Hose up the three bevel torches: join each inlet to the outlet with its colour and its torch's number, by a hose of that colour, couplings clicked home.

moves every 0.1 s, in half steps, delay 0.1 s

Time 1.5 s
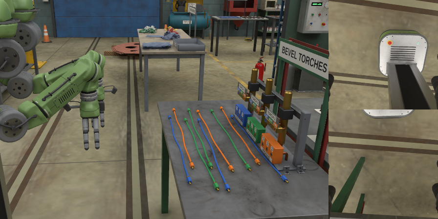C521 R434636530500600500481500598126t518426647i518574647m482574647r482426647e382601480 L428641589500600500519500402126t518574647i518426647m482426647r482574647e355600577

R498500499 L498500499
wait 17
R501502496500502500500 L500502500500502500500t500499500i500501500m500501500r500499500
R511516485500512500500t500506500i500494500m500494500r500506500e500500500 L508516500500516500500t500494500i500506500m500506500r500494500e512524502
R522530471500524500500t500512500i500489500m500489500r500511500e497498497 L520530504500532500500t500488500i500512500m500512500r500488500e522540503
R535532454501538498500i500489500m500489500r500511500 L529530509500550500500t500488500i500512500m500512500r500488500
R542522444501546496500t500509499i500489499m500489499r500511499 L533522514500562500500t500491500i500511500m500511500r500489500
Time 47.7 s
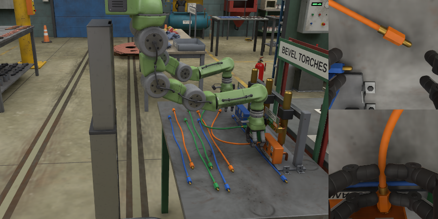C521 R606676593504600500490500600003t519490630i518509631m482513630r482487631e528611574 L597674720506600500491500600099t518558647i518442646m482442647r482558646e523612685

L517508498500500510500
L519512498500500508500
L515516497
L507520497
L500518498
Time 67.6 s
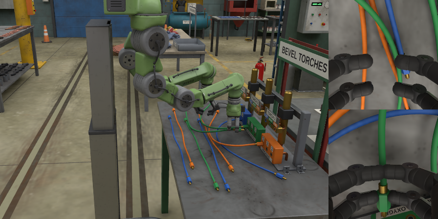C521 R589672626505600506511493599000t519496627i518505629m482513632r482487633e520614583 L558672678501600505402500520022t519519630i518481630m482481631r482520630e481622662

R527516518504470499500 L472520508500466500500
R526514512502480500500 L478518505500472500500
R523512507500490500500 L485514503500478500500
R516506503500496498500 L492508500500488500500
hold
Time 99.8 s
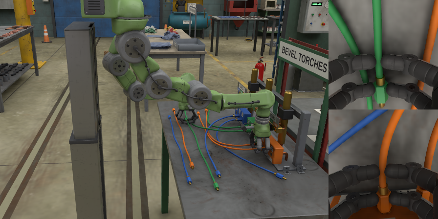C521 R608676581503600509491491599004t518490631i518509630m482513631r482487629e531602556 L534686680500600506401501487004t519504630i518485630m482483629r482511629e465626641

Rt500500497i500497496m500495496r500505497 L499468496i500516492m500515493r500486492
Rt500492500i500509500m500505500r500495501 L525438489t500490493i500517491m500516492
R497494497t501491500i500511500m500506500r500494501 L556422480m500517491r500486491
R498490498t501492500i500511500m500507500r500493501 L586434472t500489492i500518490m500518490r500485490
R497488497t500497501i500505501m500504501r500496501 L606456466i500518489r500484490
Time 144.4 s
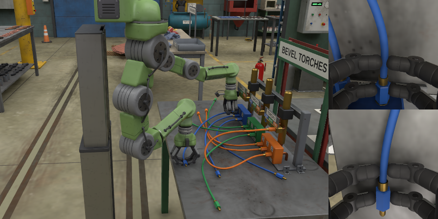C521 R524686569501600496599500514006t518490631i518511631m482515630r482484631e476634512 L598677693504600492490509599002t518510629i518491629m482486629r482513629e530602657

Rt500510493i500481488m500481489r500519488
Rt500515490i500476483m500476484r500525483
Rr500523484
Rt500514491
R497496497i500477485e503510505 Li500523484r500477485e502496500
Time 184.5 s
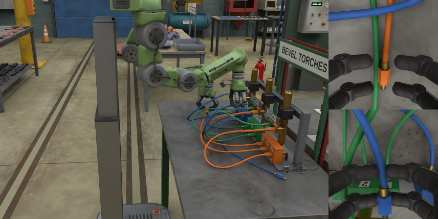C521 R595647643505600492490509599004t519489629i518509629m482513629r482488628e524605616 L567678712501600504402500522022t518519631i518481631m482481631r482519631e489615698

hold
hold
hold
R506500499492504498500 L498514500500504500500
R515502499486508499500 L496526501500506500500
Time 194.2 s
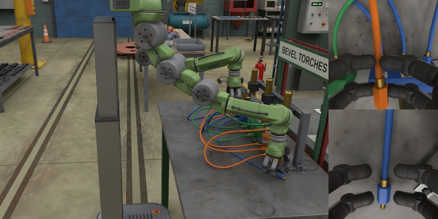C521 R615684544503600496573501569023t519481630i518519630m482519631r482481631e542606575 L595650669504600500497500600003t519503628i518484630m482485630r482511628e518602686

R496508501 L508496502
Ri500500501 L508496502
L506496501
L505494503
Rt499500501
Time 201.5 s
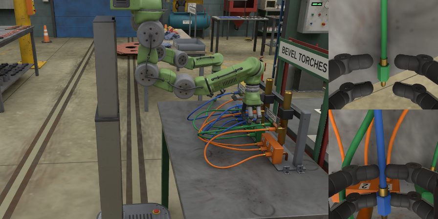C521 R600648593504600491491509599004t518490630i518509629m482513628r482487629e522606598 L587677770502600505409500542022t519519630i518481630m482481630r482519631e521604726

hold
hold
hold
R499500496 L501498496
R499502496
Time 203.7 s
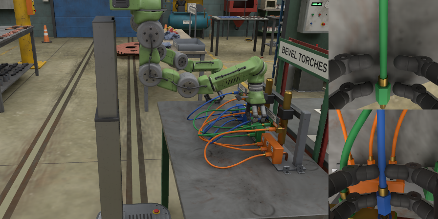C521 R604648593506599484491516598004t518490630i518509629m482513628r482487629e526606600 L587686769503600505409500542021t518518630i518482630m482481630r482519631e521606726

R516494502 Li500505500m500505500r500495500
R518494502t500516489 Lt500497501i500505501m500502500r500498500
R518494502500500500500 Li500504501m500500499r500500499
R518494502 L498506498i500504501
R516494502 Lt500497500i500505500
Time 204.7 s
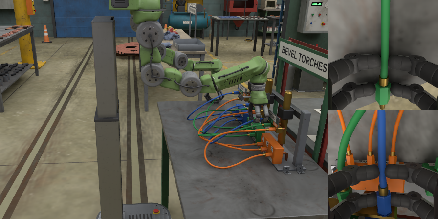C521 R607648593505599484491516598004t518490630i518509629m482513629r482488629e529605600 L587686769503600505409500542006t518512630i518490630m482484630r482516630e522606726

Lt500484490i500523483m500523485r500476485
R496494499
hold
Lm500520488
L494500499
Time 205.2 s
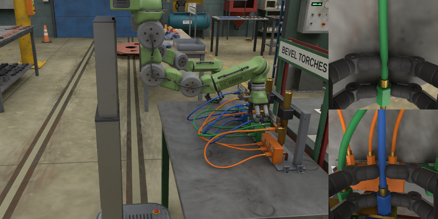C521 R607648593505599484491516598004t518490630i518509629m482513629r482488630e529605600 L587687769503600505409500542003t518510629i518491629m482488627r482514629e521606726

R498496500t500510493i500484490m500483491r500517490 L487488495i500523485
Rt500500498i500498497m500496498r500504497 L476472490
R498494500t500492501i500509501m500505502r500495501 L453454479
R498494500t500492501i500511501m500506502r500494501 L430448466i500523484r500477485e433532460
R498490498t500492500i500511501m500507501r500494500e506500501 L411458457e418534453
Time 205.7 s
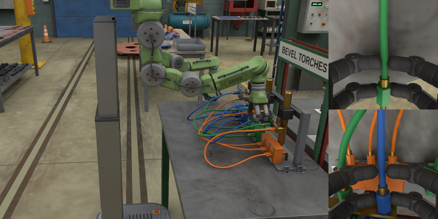C521 R607647593506599484491516598015t518484631i518515630m482516631r482484630e529604600 L578679766503600505409501542003t518511629i518491629m482488627r482514630e511611720

R495488497t500497500i500505501m500504500r500496500 L401474455
R485472495i500501500m500501500r500499500 L400488453498508502500
R467462491 L400494451498520502500
R434460475502506500500 L404492445500536502500
R405472456504512501500 L409492440499550504500
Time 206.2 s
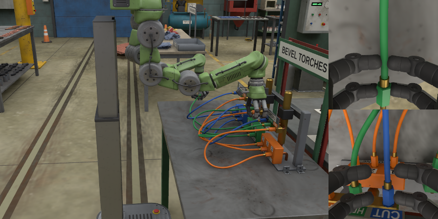C521 R601640591506599485492516598023t518481630i518519631m482519631r482481631e524603599 L554675754504600505416501554003t518511629i518491629m482488627r482514629e488617706

R399486430506516501500 L419488430499556504500
R408500409506516501500 L438482420498558502500
R421512396505516503500 L480470416498558502500
R430520392505518503500e452498477 L521462417500558502500e488496491
R436526393506518501500 L552456426500556502500
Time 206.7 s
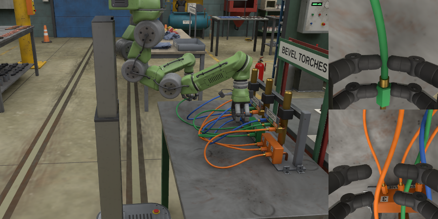C521 R580639571504599489505511599023t518481631i518519631m482519631r482481631e509605594 L543670736505600503447500585003t518511629i518491629m482488627r482514629e474617696

R434532395506518501500 L566452433498556502500
R433540397506518501500 L569448438498554502500
R435548399504518501500 L568442437498546502500
R436556401504518499500 L563436438498528502500
R437558406504516499500 L559432438
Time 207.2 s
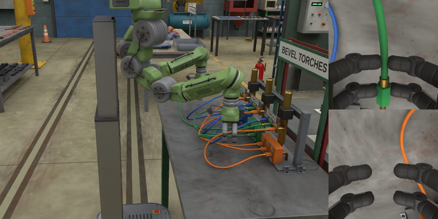C521 R564649545503600494520505598023t518481631i518519631m482519631r482481631e501608589 L560657719504600501489500599003t518511629i518491629m482488627r482514629e483614699

R442558411504516499500 L554434434
R447554418502516498500 L551442428
R456546433502512498500 L546460416
R466534449502510498500 L540480406
R480518473 L538498404
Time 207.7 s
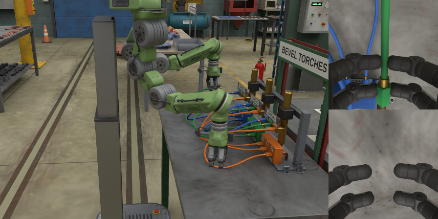C521 R551663525504600499532500595023t518481631i518519631m482519631r482481631e499614583 L573644700504600501491500600003t518511629i518491629m482488627r482514629e496604698

L541510409
L553516428498500498500
R500498502 L562516451
L559512474
L546508488
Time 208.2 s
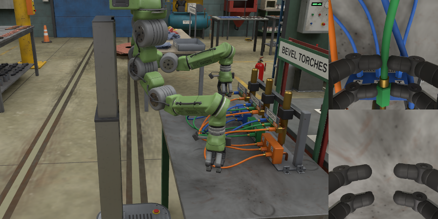C521 R550665522504600499534500594023t518481631i518519631m482519631r482481631e499614582 L587647681504600501491500600003t518511629i518492629m482488627r482514629e508602692

L523504499
L505500503
hold
hold
hold
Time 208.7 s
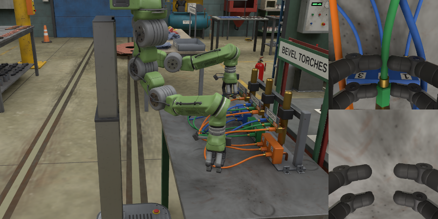C521 R550664522504600499534500594023t518481631i518519631m482519631r482481631e499614582 L591648680505600500491500600003t518511629i518492629m482488627r482514629e514601691

L500500502
R499498504 L500500502
L499502504
L497500505
hold
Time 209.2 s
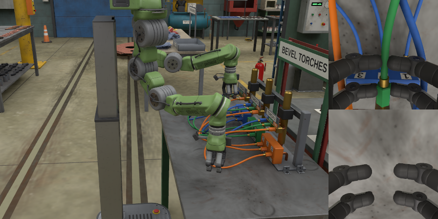C521 R550665523504600499534500594023t518481631i518519631m482519631r482481631e499614582 L592648680505600500491500600003t518511629i518492629m482488627r482514629e514601691

Lm500521488
R500498502
L502498500
L508498500
L512496501i500523484
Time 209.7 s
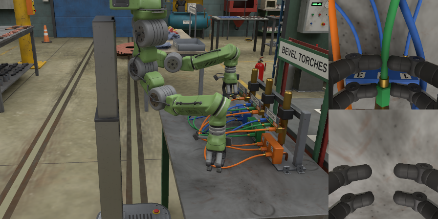C521 R550664523504600499534500594023t518481631i518519631m482519631r482481631e499614582 L592648680505600500491500600003t518511629i518492629m482488628r482514630e514601691

L512498503
L512498503
L510498502
L507498504
L505498503
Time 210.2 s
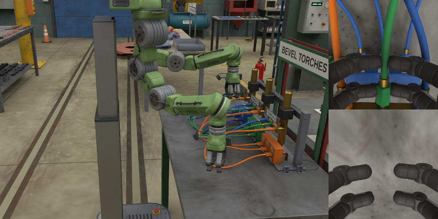C521 R550664523504600499534500594023t518481631i518519631m482519631r482481631e499614582 L596648680504600500491500600003t518511629i518492629m482488628r482514630e518600690

L505498503
hold
Lt501485491
L503498503
hold
L500498502
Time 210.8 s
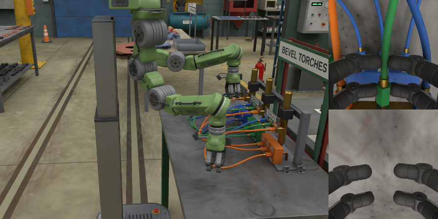C521 R550664523504600499534500594023t518481631i518519631m482519631r482481631e499614582 L596648680505600500491500600003t519511629i518492629m482488628r482514630e518600690

L493500503
L487500501
L482500500
L482498500
L485498501
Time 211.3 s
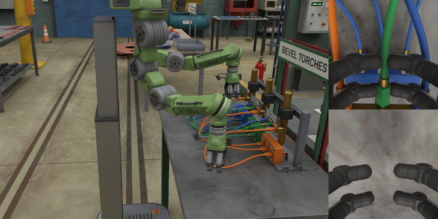C521 R550665523504600499534500594023t518481631i518519631m482519631r482481631e499614582 L594648680505600500491500600003t519511629i518492629m482488628r482514630e516600691

hold
R498498502
hold
hold
L498498502
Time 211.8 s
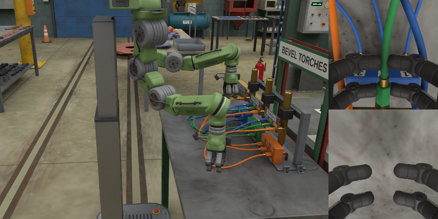C521 R550664523504600499534500594023t518481631i518519631m482519631r482481631e499614582 L593648680505600500491500600003t519511629i518492629m482488628r482514630e515601691

hold
L498498502
L502496502
L504496501
L506498501
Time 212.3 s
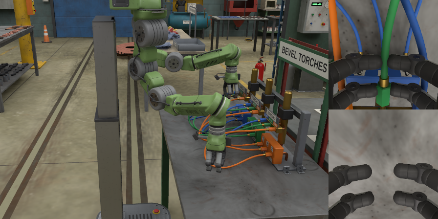C521 R550664523504600499534500594023t518481631i518519631m482519631r482481631e499614582 L593648680505600500491500600003t519511629i518492629m482488628r482514630e515600691

L508498502
L509498504500500500500
L508496502
L506498501
hold
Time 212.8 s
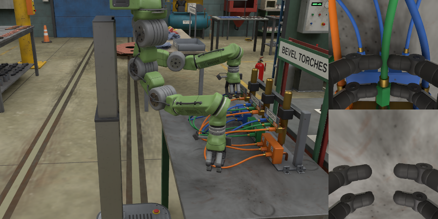C521 R550664523504600499534500594023t518481631i518519631m482519631r482481631e499614582 L596648680504600500491500600003t519510629i518492629m482488628r482514630e518599690

L502496502
hold
hold
L507496504
L514496503
L518496504t499485491
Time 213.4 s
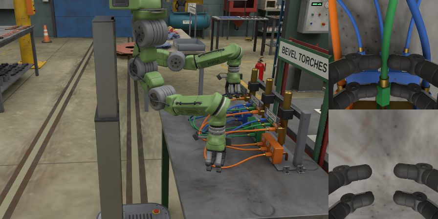C521 R550664523504600499534500594023t518481631i518519631m482519631r482481631e499614582 L596647680504600500491500600003t519510629i518492629m482488628r482514630e518599690

L518498504m500521487
L518500504r500477484
L518500504
L518498504
hold
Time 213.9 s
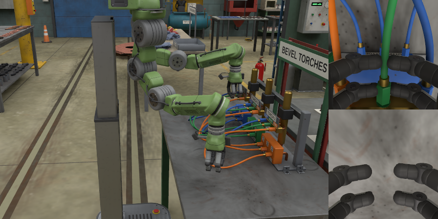C521 R549664523504600499534500594023t518481631i518519631m482519631r482481631e499614582 L599647681505600500491500600003t518510629i518492630m482488628r482514630e521598690

L506500501
L500500502
L496500501
L494498501
L494498501
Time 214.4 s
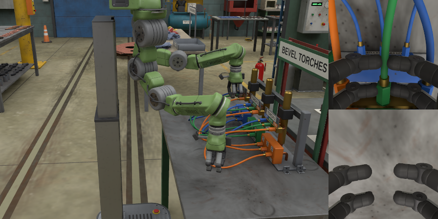C521 R550664523504600499534500594023t518481631i518519631m482519631r482481631e499614582 L599647681505600500491500600003t518510629i518492630m482488629r482514630e521598690

hold
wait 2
L496500501
Lt500490494i500516489m500515491r500483489
L496498501t500500499i500502497m500503498r500495496
L496496501t500508501i500491501m500494502r500504500
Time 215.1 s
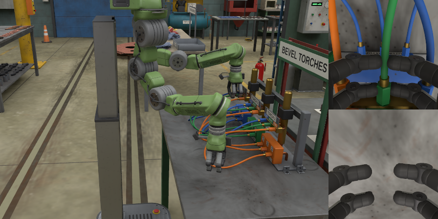C521 R550664523504600499534500594023t518481631i518519631m482519631r482481631e499614582 L599647681504600500491500600003t518511629i518491630m482488629r482514630e520598690

L496492501t500509501i500489501m500493502r500505500
L494486501t500508502i500488501m500492502r500505500
L485472501t500503501i500494501m500493502r500505501
L471460502i500499500m500497501r500502500
L442460511500496500500t500499500m500501500
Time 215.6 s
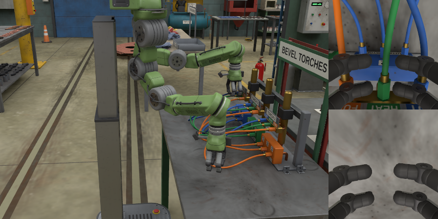C521 R550664523504600499534500594023t518481631i518519631m482519631r482481631e499614582 L596642680505600500491500600024t518520631i518480631m482479631r482520631e518596690

L416470528500490500500r500499500
L420484562500486502500e435514524
L438496593500484502500e454516531
L456508613502484502500e468514534
L463514617502484502500
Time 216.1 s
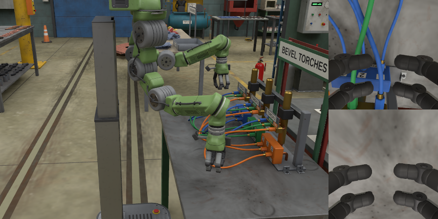C521 R550664523504600499534500594023t518481631i518519631m482519631r482481631e499615582 L580638694505600500481501598022t518519631i518481631m482481631r482519631e505599695

L462522614500484502500
L457526609500484502500
L451534606502484502500
L448542601502484500500
L450544593502484500500
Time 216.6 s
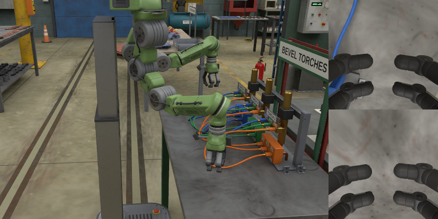C521 R550664523504600499534500594023t518481631i518519631m482519631r482481631e499615582 L569646724504600501467501594022t518519631i518481631m482481631r482519631e495604703

L454542584502486500500
L464534570502488500500
L472528553502490500500
L483514529
L491504510
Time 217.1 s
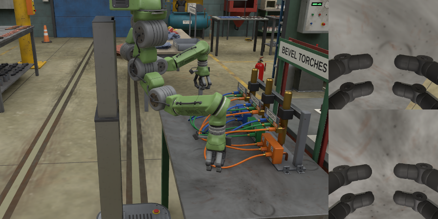C521 R550664523504600499534500594023t518481631i518519631m482519631r482481631e499615582 L561654740503600501458500591022t518519631i518481631m482481631r482519631e492609705

hold
hold
hold
hold
L498498500
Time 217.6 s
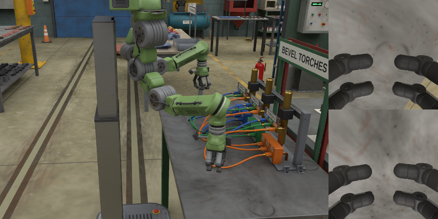C521 R550664523504600499534500594023t518481631i518519631m482519631r482481631e499615582 L561654740503600502458500591022t518519631i518481631m482481631r482519631e491609705

hold
hold
hold
hold
hold
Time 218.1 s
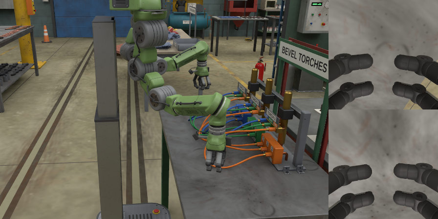C521 R550664523504600499534500594023t518481631i518519631m482519631r482481631e499615582 L561654740503600502458500591022t518519631i518481631m482481631r482519631e491609705

done
